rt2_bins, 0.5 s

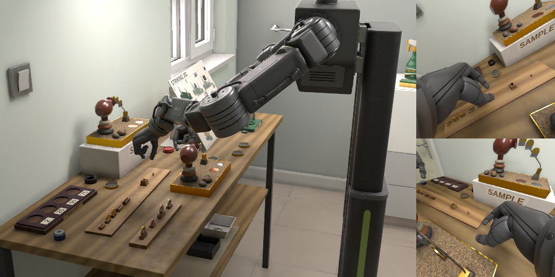R 498 -91 77, -4 60 -80, 100 6 0, 14, tips 13 20 104, 13 58 105, 5 36 62, -8 34 55, -18 33 50. L 545 146 136, 1 -21 -98, -100 5 -2, 6, tips 13 -26 105, 13 -53 105, 6 -36 63, -8 -34 56, -18 -32 50. Base. Camera 52 1550 721, 20 -92 -34, -98 -21 0

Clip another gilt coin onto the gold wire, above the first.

0 128 128 128 128 128 128 210 128 128 128 128 128 128 128 128 128 128 128 128 128 128 128 151 208 100 129 131 126 235 128 128 128 128 128 128 128 128 128 128 128 128 128 128 128 128 128 128
